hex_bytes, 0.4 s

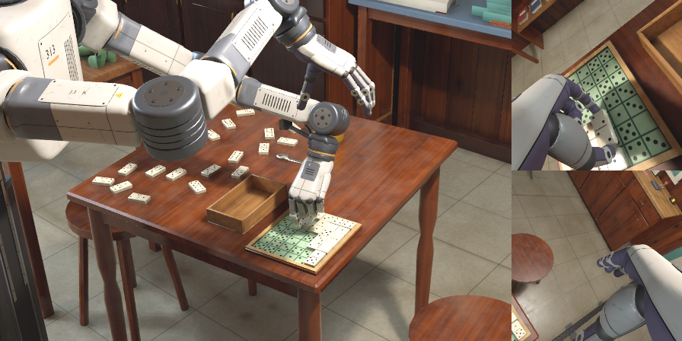R 112 609 1302, 0 100 0, 99 0 -13, 96, tips 15 -12 123, 21 106 124, 4 106 125, -13 107 122, -28 104 102. L 66 948 1457, 7 99 13, 54 -15 83, 29, tips 14 -16 124, 15 -76 125, 6 -45 63, -10 -43 56, -22 -41 51. Base. Camera 983, -2 49 87, 100 5 0

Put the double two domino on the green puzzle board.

8008008008008008000008008008008008008008008008008008008008008008007E17F1850800800800DA080580E80D7FF7EE805800800800800800800800800800800800800
